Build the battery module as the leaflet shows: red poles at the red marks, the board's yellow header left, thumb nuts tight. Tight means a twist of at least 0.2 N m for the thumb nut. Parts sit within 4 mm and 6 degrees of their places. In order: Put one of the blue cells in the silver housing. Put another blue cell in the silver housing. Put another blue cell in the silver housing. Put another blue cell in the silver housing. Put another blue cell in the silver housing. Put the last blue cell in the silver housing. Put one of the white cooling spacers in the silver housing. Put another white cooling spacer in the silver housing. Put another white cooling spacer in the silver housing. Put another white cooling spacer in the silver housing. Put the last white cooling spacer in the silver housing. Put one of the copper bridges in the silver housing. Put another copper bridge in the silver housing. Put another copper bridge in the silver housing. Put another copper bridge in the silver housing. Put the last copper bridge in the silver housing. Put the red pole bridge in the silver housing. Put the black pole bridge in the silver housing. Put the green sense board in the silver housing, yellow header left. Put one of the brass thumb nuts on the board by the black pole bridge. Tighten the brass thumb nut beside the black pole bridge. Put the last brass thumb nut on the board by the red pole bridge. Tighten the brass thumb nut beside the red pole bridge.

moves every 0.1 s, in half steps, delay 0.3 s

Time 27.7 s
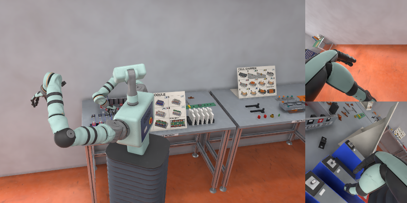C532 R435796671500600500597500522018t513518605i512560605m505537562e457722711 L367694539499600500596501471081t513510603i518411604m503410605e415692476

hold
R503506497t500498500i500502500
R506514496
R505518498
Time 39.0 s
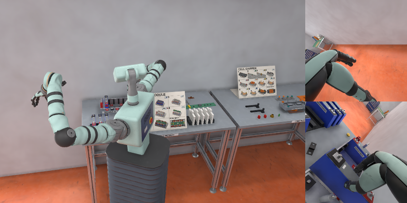C532 R465786748500600501403500477012t515523605i514557605m505538553e523703706 L367694540499600500596501471081t513510603i518411604m503410605e415692476

R500498500
R499494504
R500494506
R501500503
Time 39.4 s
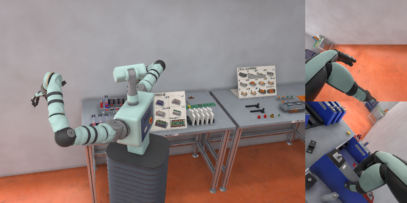C532 R465789749500600501403500478012t515523605i514557605m505538553e522703707 L367694540499600500596500471081t513510603i518411604m503410605e415692476

R501504498
R503506492
R505504487
R504498489t500520493
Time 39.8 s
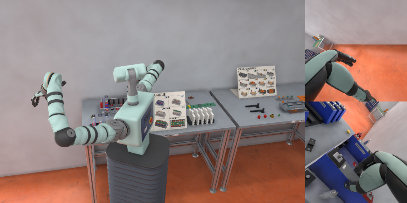C532 R464790750500600501403500478012t515523605i514557605m505538553e520704708 L367694540499600500596500471081t513510603i518411604m503410605e415692476

hold
hold
hold
R500498494
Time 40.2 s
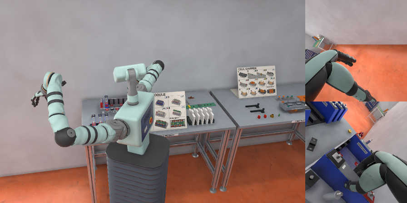C532 R465792749500600502403500478012t514523605i514557605m505538553e520704708 L367694540499600500596500471081t513510603i518411604m503410605e415692476

R501506492501500498500
R503512492
R502516494
R501512496
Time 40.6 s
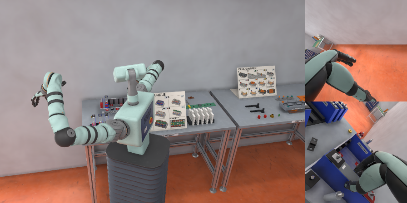C532 R465794748500600502403501478012t514523605i514557605m505538553e519705709 L367694540499600500596500471081t513510603i518411604m503410605e415692476

R501508496
R501508496
R501508496
R503504497
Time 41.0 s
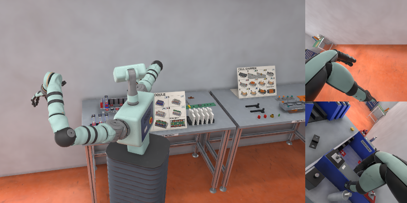C532 R464799748501600502403501478012t514523605i513557605m505538553e517706710 L367694540499600500596500471081t513510603i518411604m503410605e415692476

R503502497
hold
hold
hold
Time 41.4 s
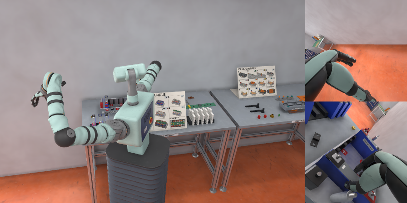C532 R464801748501600502402501478012t514523605i513557605m505538553e515707711 L367694540500600500596500471081t513510603i518411604m503410605e415692476

R505500498t500510497i501490497
R505498498t499500500i500499500
Rt500499500i500501500
R504490500t500498500i500502500
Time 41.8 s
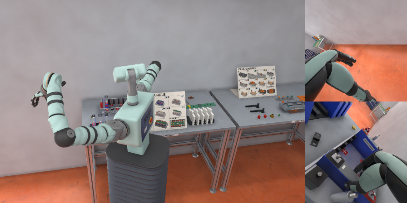C532 R464802748501600502402502478012t514523605i513557605m505538553e515707711 L367694540499600500596500471081t513510603i518411604m503410605e415692476

R504472500t500498500i500502500
R505450498501496503500t499497499i500503500
R500426489499476502500t499496499
R493414478498454499500i500501500m500499504
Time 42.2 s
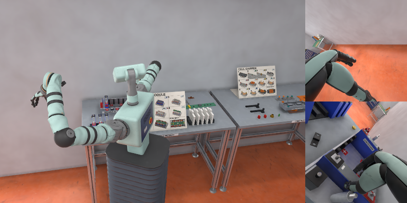C532 R464799748501600502403502478015t515521605i513559605m505538553e516706711 L367694540500600500596500471081t513510603i518411604m503410605e415692476

R483426464500444500500i500499500m500498506
R476446451498440499500t499500500m500498506
R472466443498436499500m500500506
R471484440498436499500
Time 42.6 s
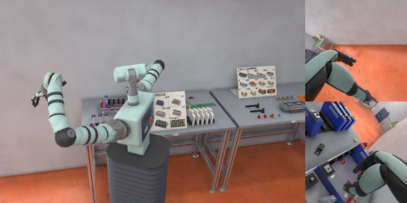C532 R463784744500600503413501451019t514518604i513561605m505537556e521703708 L368694540499600500596501471081t513510603i518411604m503410605e415692476

R473498439498438499500
R475504442498438499500
R476506444498438499500m500500501
R477508447498438499500
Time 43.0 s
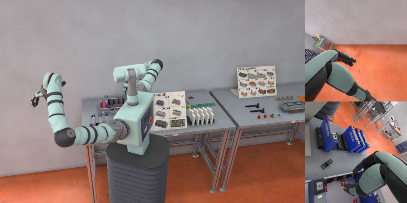C532 R456780731499600502446502416018t513518604i513560605m505537561e516703710 L367694540499600500596500471081t513510603i518411604m503410605e414692476

R476508449498438499500
R476506449500438500500
R478508449500438500500
R478508449498440499500
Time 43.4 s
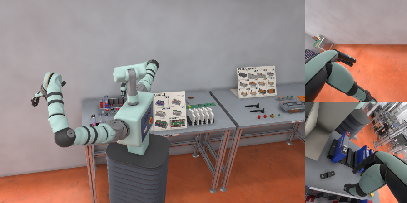C532 R450782720499600501491501400018t513518604i513560605m505537562e507706713 L367694540499600500596501471081t513510603i518411604m503410605e415692476

R478508449500440500500
R478508449500440500500
R476508449500440500500e441510504
R476508449500438500500e438506501
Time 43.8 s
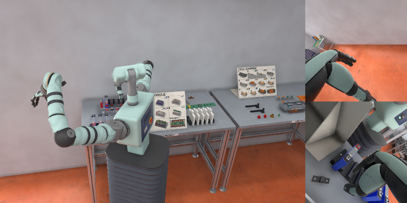C532 R445785709499600500538501408018t513518604i513560605m505537562e497709716 L367694540499600500596501471081t513510603i518411604m503410605e415692476

R476508449501438498500
R477510447501440498500
R476510444500440500500
R475510442500438500500
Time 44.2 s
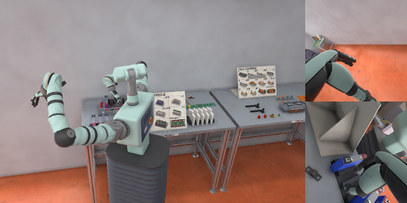C532 R439787698499600500577500436018t513518604i513560605m505537562e484712717 L367694540499600500596501471081t513510603i518411604m503410605e415692476

R473510439500438500500
R470512436500440500500
R469512433500444500500
R471512434500450500500
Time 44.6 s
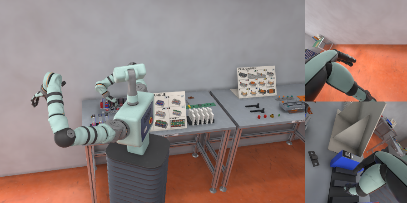C532 R433790685500600500598500479018t513518604i513560605m505537562e467714714 L367694540499600500596501471081t513510603i518411604m503410605e415692476

R476510444499462502500
R482508457499474502500
R491502478499486502500
R500498494
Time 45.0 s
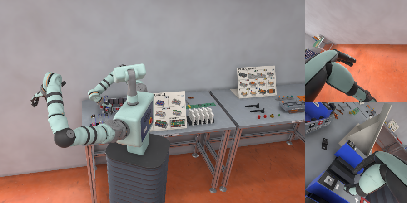C532 R426794671500600500599500516018t513518604i513560605m505537562e451716707 L367694539500600500596500471081t513510603i518411604m503410605e415692476

hold
hold
R502498501
hold
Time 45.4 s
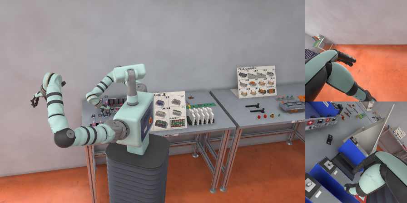C532 R424794668500600500597500523018t513518604i513560605m505537562e447717705 L367694539499600500596501471081t513510603i518411604m503410605e415692476

R501498503
R503500503
hold
hold
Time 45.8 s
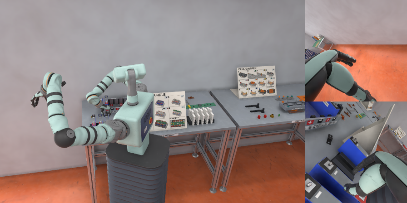C532 R424794668500600500597500523018t513518604i513560605m505537562e448717705 L367694539500600500596500471081t513510603i518411604m503410605e415692476

hold
R500508500t500498500i500502500
R501518498
R501522498
R500522500
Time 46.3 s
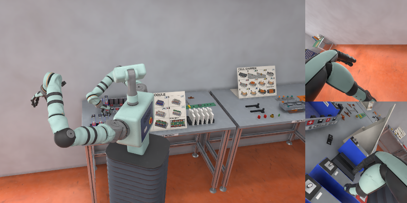C532 R424795669500600500597500522018t513518604i513560605m505537562e447718705 L367694539499600500596501471081t513510603i518411604m503410605e415692476

R502522501
R502518501
R502510501
R503500499500500500500
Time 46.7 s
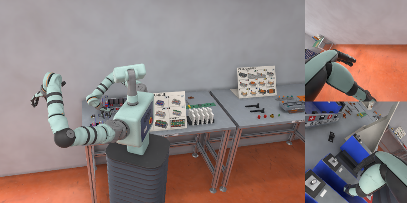C532 R424800668500600500597500522020t513517604i513562605m505537562e446721704 L367694539500600500596500471081t513510603i518411604m503410605e415692476

hold
hold
R502498501t500503500i499497500
Rt500505500i499495500
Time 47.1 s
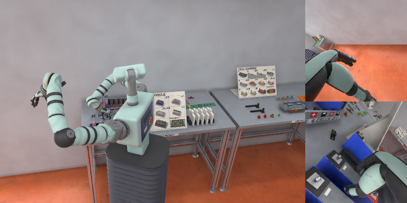C532 R424802668500600500597500523020t513516604i513562605m505537562e446722704 L367694539499600500596501471081t513510603i518411604m503410605e415692476

Rt500505500i500495500
Rt500505500i500494500
Rt500504500i500498500
Rt500503499i500494498
Rt501511497i502487496m500500498
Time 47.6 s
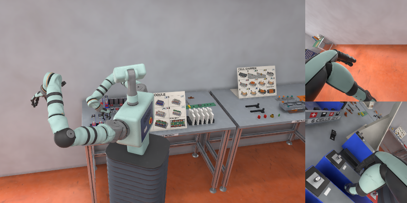C532 R424803668500600500597500522014t513521604i513558606m505537562e446722704 L367694539499600500596501471081t513510603i518411604m503410605e415692476

Rt501518494i503480493m500500497
Rt502520494i504480493
Rm500500497
Ri503480493m500500497
hold
Rm500500497
R502494501
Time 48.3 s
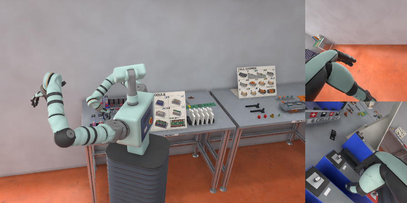C532 R424803668500600500597500522012t513522604i514556605m506537559e446722704 L367694539499600500596501471081t513510603i518411604m503410605e415692476

R503482499
R503468499m500500498
R503448499500502500500
R503426499500508500500
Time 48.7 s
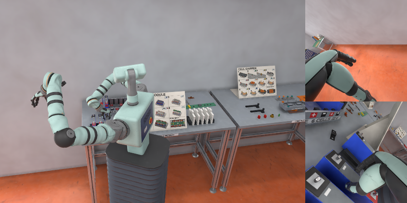C532 R424802669500600500597500523012t513522604i512556605m506537556e446722704 L367694540500600500596500471081t513510603i518411604m503410605e415692476

R503412499500526500500m500501498
R503406499500544500500
R503404499500554500500
R502410501500558500500
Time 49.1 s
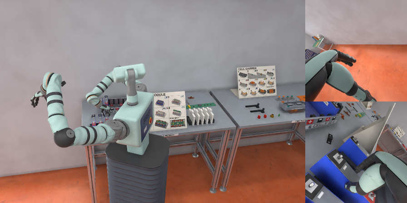C532 R424790669500600500599500517012t513522604i512556605m506537554e450714706 L367694540500600500596500471081t513510603i518411604m503410605e415692476

R501418509499560497500
R501426515499560497500
R499436525500560500500
R498446535500560500500
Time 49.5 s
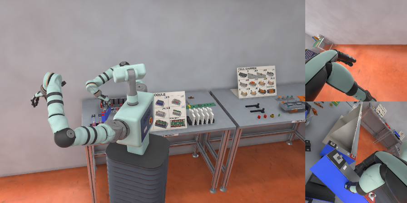C532 R424771669499600500597501475012t513522604i512556605m506538552e460708710 L367694540499600500596500471081t513510603i518411604m503410605e415692476

R496458545500560500500
R496470552500560500500
R494484556500560500500
R494494556500558500500
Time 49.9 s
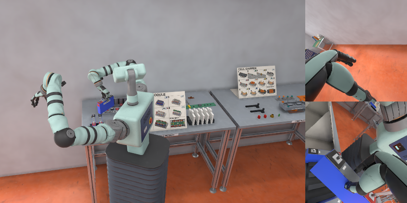C532 R423759676500600500575500434012t513522604i512556605m506538552e472706714 L367694540500600500596500471081t513510603i518411604m503410605e415692476

R495498554500558500500e537498505
R496502552502560501500e537496503
R496502552502560501500
R495502554502558501500
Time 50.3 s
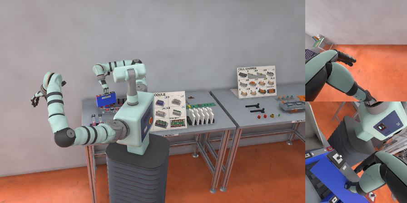C532 R421758689500600499538499407012t513522604i512556605m506538552e483706715 L367694540499600500596500471081t513510603i518411604m503410605e415692476

R495504554502558501500t500520493
R495504554500560500500
R495502554500560500500
R494502556501560503500
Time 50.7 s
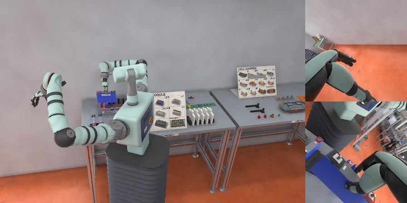C532 R420760702500600500492500400012t513522604i512556605m506538552e491707716 L367694540499600500596501471081t513510603i518411604m503410605e415692476

R496504558501560503500
R496506558502558501500
R497510561502558501500
R500514564502560501500
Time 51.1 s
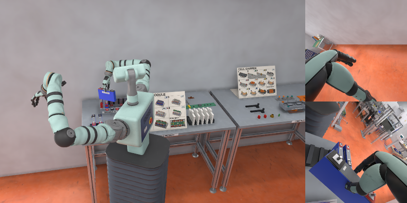C532 R418763715500600499447499415012t512522604i512556605m506538552e497707715 L367694540499600500596500471081t513510603i518411604m503410605e415692476

R504524563502560501500
R511532562502556501500
R519540547502548501500
R523544530504538501500
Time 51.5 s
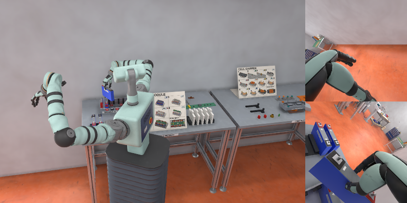C532 R418768730500600499415500448012t512522604i512556605m506538552e501707715 L367694540499600500596500471081t513510603i518411604m503410605e415692476

R519540513504522501500
R512532502502510501500
R506524496
R501516496
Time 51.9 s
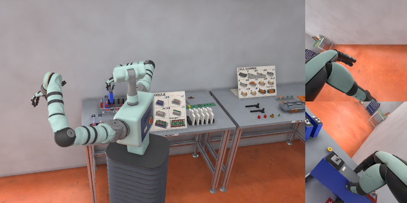C532 R422779740500600499402500479012t512522604i512556605m506538552e503708715 L367694540499600500596500471081t513510603i518411604m503410605e415692476

R501506496
Rt503520493
hold
hold
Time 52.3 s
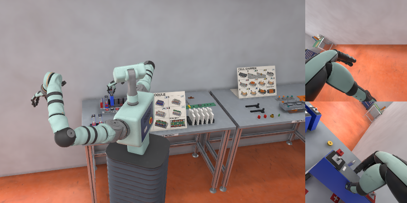C532 R423786740500600500402500481012t512522604i512556605m506538552e502709715 L367694540500600500596500471081t513510603i518411604m503410605e415692476

hold
hold
R500488494
R501488492
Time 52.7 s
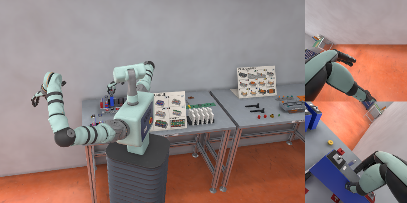C532 R423786740500600500402500481012t513522604i512556605m506538552e502709715 L367694540499600500596500471081t513510603i518411604m503410605e415692476

hold
hold
R501490496
R501492496501498503500
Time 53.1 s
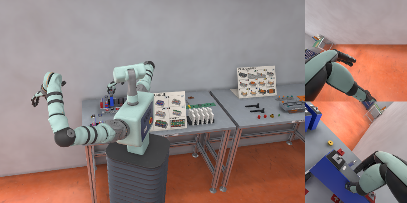C532 R423786740500600500402500481012t513522604i512556605m506538552e503709715 L367694540500600500596500471081t513510603i518411604m503410605e415692476

R500496496503498503500
R501500496
R501502496
R503502499
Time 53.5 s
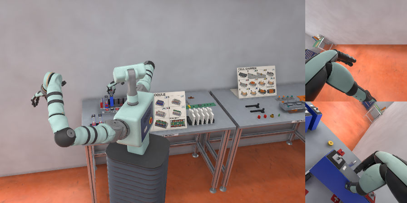C532 R422786740499600500402499480012t513522604i512556605m506538552e503709715 L367694540499600500596500471081t513510603i518411604m503410605e415692476

R501498503
R500494504
R500494504
R501500503
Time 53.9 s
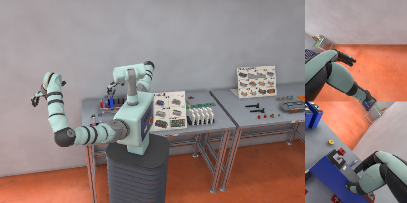C532 R422788740499600501402499480012t513522604i512556605m506538552e502710716 L367694540499600500596500471081t513510603i518411604m503410605e415692476

R501506498
R503508491
R505504487
hold
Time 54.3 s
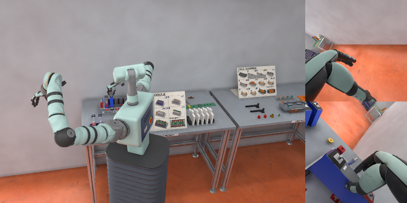C532 R422790742499600501402499480012t513522604i512556605m506538552e500711716 L367694540499600500596500471081t513510603i518411604m503410605e415692476

R502492494
hold
hold
R505496493
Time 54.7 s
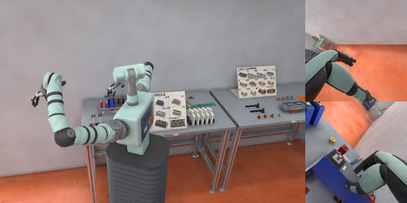C532 R422792740499600501402499480012t513522604i512556605m506538552e500712716 L367694540499600500596500471081t513510603i518411604m503410605e415692476

R505504491500498500500
R503512492
R502516494
R501512496
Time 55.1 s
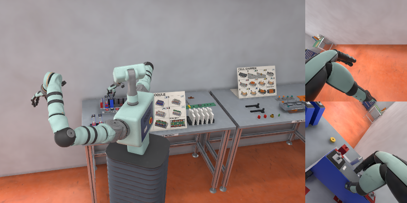C532 R422793740499600501402499480012t513522604i512556605m506538552e500712716 L367694540499600500596500471081t513510603i518411604m503410605e415692476

R501508496
R503506497
R503506497e487500501
R501504496e487500501
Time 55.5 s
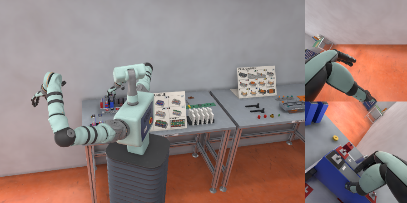C532 R422798739499600501402499480012t513522604i512556605m506538552e498714717 L367694540499600500596500471081t513510603i518411604m503410605e415692476

R501500496e495506502
Re499506502
hold
hold
